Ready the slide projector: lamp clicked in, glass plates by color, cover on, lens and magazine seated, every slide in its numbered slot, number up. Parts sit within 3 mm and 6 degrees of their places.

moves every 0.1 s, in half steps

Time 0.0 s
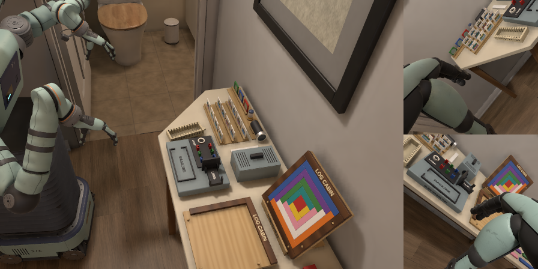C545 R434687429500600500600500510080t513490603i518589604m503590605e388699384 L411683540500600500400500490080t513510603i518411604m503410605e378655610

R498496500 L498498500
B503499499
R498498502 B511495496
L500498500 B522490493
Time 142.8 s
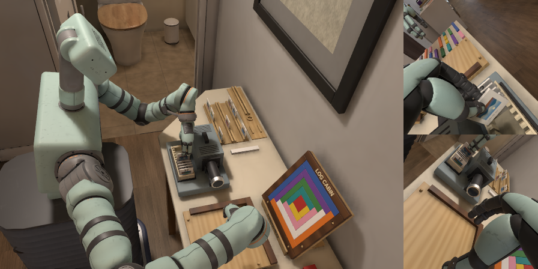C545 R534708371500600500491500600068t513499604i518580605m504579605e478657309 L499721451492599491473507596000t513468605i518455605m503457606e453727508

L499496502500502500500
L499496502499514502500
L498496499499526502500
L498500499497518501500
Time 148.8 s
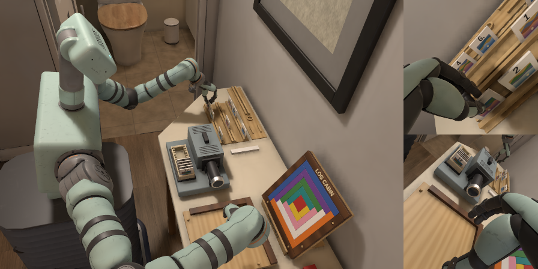C545 R534708371500600500491500600068t513499604i518580605m504579605e478657309 L523737545500600500403500475003t513467605i518451605m504453606e435726531

Li500504500m500506499
Lt500499499i500505500m500500499
L497492501i500505500
L497466501t500494498i499501499m500502499
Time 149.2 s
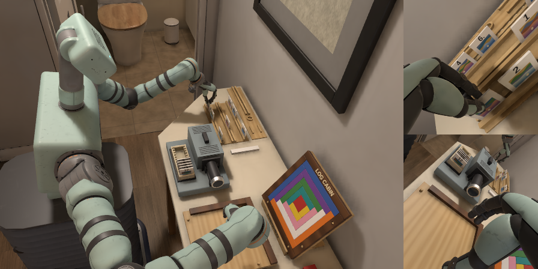C545 R534708371500600500491500600068t513499604i518580605m504579605e478657309 L523737545500600500403500475001t513467606i518454606m504454606e435726531

L498434499498502499500t501489497i499502498m500505499
L496410494498514499500t501486496i499504498m500505499e537468515
L495400487497526501500t501488496
L489404468497530501500i500507498m500505498
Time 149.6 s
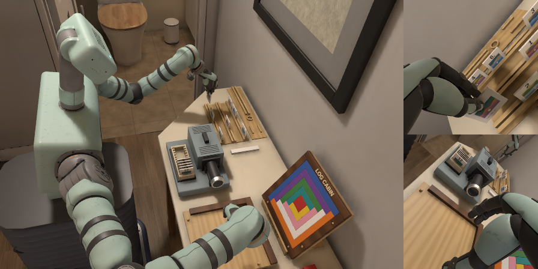C545 R534708371500600500491500600068t513499604i518580605m504579605e478657309 L523720543500600499401500485000t513465605i518453606m504454606e442720534

L484414450497532501500t501490497
L482440445496534500500
L483464448496536500500
L483482443496536500500e508496497
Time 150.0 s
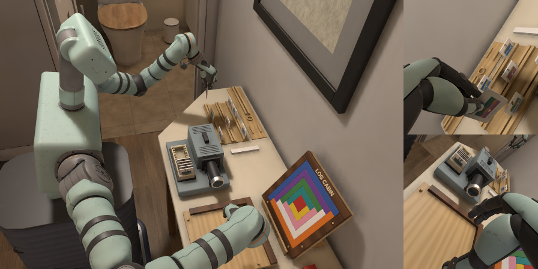C545 R534708371500600500491500600068t513499604i518580605m504579605e478657309 L519706532500600497401500510000t513465605i518454606m503455606e445714539

L481488433496536500500e508502493
L477492418496536500500e505504494
L474496406496536500500e505506489
L470498400496536500500e510508485
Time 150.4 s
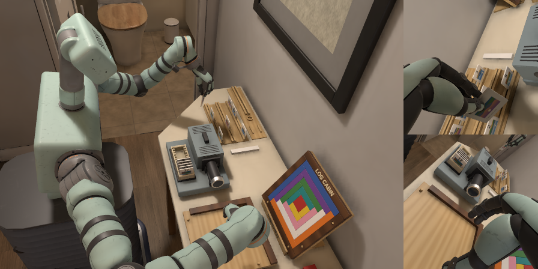C545 R534708371500600500491500600068t513499604i518580605m504579605e478657309 L516705517499600496406500533000t513465605i518454606m503455606e446714537

L469498397493536501500e513508482
L471500398493536501500e517508477
L471500398496536500500e522508473
L471498398496538500500e526508468
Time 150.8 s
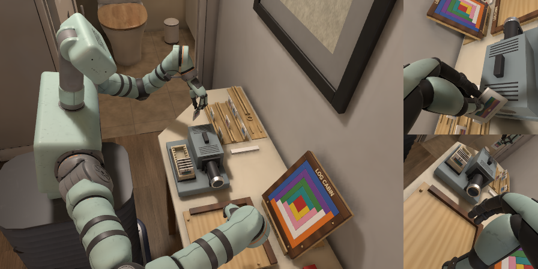C545 R534708371500600500491500600068t513499604i518580605m504579605e478657309 L509705492497600494420502560000t513465605i518454606m503455606e449716533

L471498398495538502500e531508464
L471498398495536502500e531508457
L471498402494536499500t500490496m500506497e530508455
L476502420494536499500e523510456
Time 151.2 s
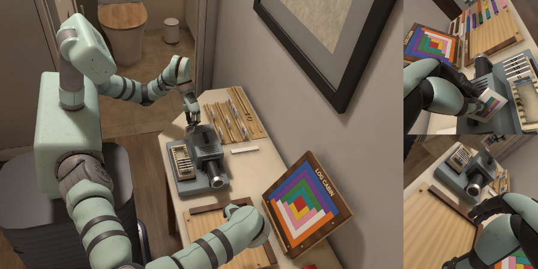C545 R534708371500600500491500600068t513499604i518580605m504579605e478657309 L503705470495600492440503580000t513465605i518454606m503455606e456717525

L480510440496536500500e516514457
L482528445496534500500e502528450
L482550445496532500500e488544441
L486562460496528500500e476548444
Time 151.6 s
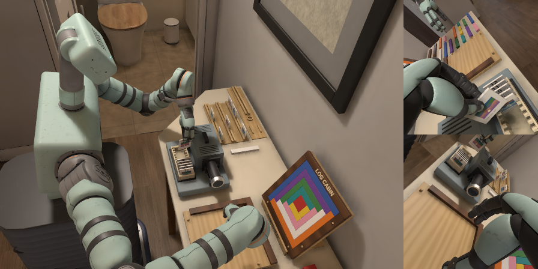C545 R534708371500600500491500600068t513499604i518580605m504579605e478657309 L499712457493599491462506593000t513466605i518454606m503455606e457722514

L492564479497524501500e470542457
L496540494498514499500
hold
L497498501500500500500
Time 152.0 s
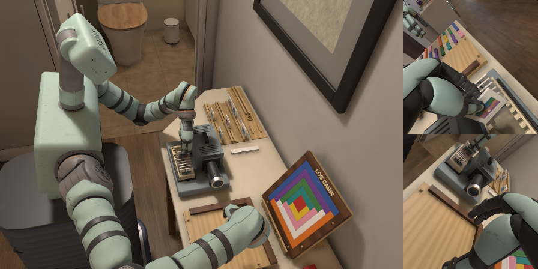C545 R534708371500600500491500600068t513499604i518580605m504579605e478657309 L498721454492599490473507596000t513466605i518454606m503455606e452728508

hold
L497498501500502500500
L499498502501510503500
L499498502503518504500
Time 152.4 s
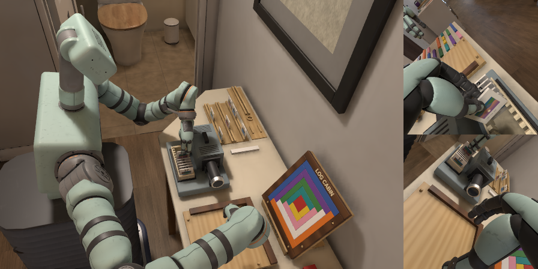C545 R534708371500600500491500600068t513499604i518580605m504579605e478657309 L498721454490599491476506597000t513466605i518454606m503455606e453727509

L497500501501514503500
L497502501
L497504501
L497504501
